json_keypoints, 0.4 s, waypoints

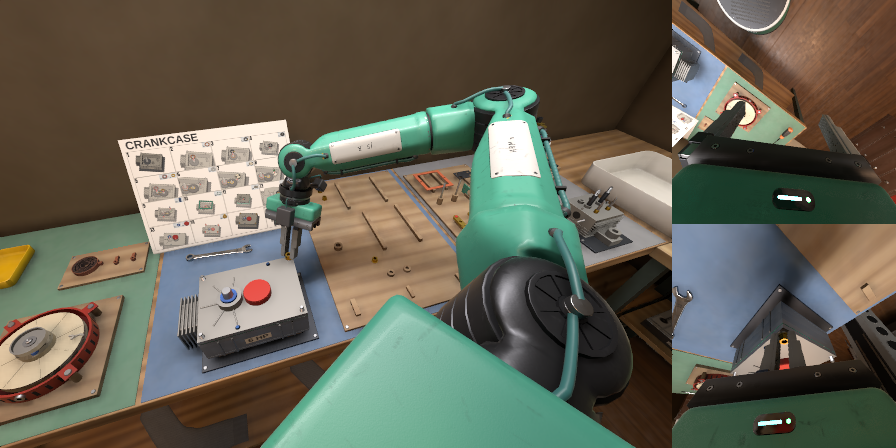R 481 -328 103, -12 36 -92, -95 -32 0, 12. L 465 316 428, 0 0 -100, 0 100 0, 110. Base. Head -49 42. Camera 109 -63 595, 49 -55 -67, -75 -66 0
{"right": {"points": [495.8, -371.7, 214.1, 496.5, -323.2, 103.2, 466.0, -333.5, 103.2]}, "left": {"points": [464.9, 315.8, 548.5, 464.7, 380.9, 428.5, 464.7, 250.9, 428.5]}, "base": [0.0, 0.0, 0.000], "head": [-0.849, 0.739]}

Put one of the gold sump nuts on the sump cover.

{"right": {"points": [496.1, -372.2, 212.9, 501.3, -322.1, 102.0, 461.5, -335.5, 102.0]}, "left": {"points": [464.8, 315.8, 548.4, 464.7, 380.9, 428.4, 464.7, 250.9, 428.4]}, "base": [0.1, -0.1, 0.000], "head": [-0.847, 0.739]}
